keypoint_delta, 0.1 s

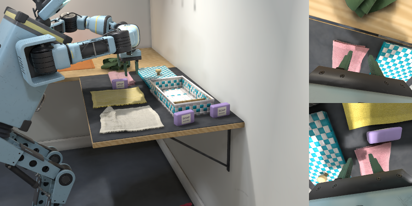R -146 527 1982, 1 100 0, -97 1 -26, 48. L -200 524 2192, 0 100 0, 97 0 25, 47. Base. Camera 590, -1 33 94, 100 4 0

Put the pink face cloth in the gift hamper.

R502503500498501500498499500 L503503501496501499496499499
